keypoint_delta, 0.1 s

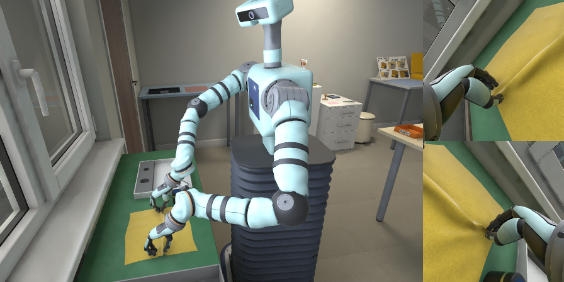R -220 631 802, -3 100 0, -98 -3 -17, 0, tips 14 35 103, 18 46 104, 3 48 104. L -182 631 600, -2 100 0, 98 2 18, 20, tips 13 -27 103, 18 -57 104, 3 -61 104. Base. Camera 643, -1 40 92, 100 3 0

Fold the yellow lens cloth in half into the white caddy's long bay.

R500503499501500500501500500t501506498i499494498m500497500 L500502499492501500508501503t500496499i500503499m500503500 B500500500
